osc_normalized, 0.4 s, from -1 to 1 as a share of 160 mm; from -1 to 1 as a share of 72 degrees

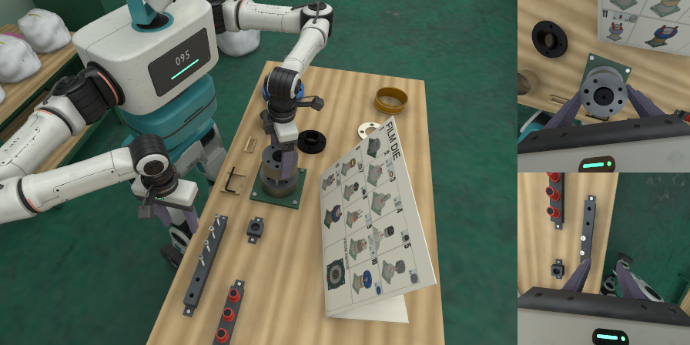R 340 -279 127, 0 0 -100, -93 -36 0, 60. L 428 32 125, 0 0 -100, 74 -67 0, 101. Base. Camera 734 -472 824, -37 49 -79, 82 58 -3

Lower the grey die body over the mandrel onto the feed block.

[0.000, 0.000, 0.000, 0.000, 0.000, 0.000, 0.06, 0.000, 0.004, -0.063, 0.000, 0.003, -0.002, -0.42, 0.000, 0.000, 0.000]
